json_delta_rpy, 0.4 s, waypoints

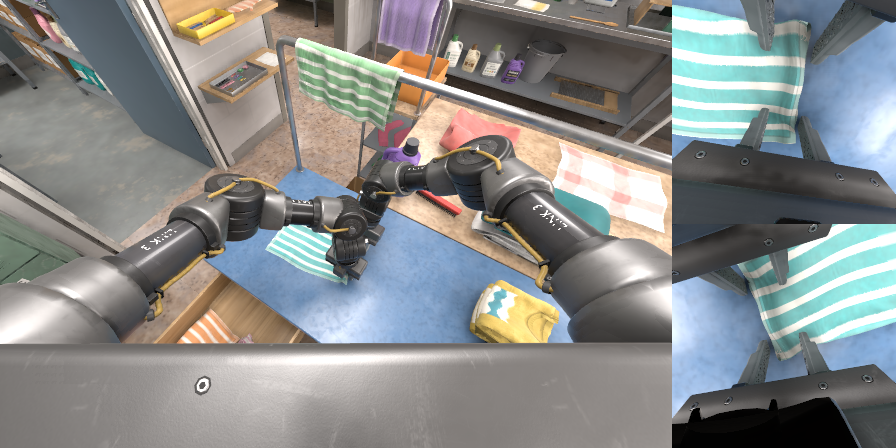R 488 -66 875, -25 20 -95, 55 83 3, 42. L 409 -28 873, 5 1 -100, -54 -84 -3, 42. Base. Head 0 58. Camera 117 0 1624, 53 0 -85, 0 -100 0

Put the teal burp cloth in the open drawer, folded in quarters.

{"right": {"position": {"x": -0.8, "y": -0.1, "z": -3.2}, "rotation": {"roll": 0.4, "pitch": 0.0, "yaw": 0.0}, "grip": 0.33}, "left": {"position": {"x": -0.4, "y": 0.2, "z": -3.2}, "rotation": {"roll": 0.1, "pitch": -0.4, "yaw": 0.0}, "grip": 0.32}, "head": {"pan": 0.1, "tilt": 0.0}}
